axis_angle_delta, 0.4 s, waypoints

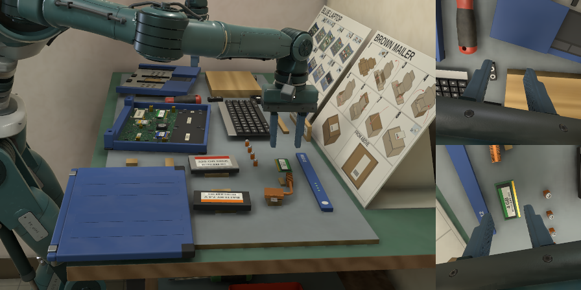R 541 -398 68, 0 0 -100, -95 30 0, 42. L 506 123 123, 0 0 -100, 38 92 0, 44. Base. Camera 3 -1402 506, 33 87 -37, 94 -34 3

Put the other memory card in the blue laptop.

right position: 0.0 0.1 -4.6; rotation: -0.56 -0.82 -0.05 0.3
left position: 0.0 0.0 0.0
base: 0.0 0.0 0.0
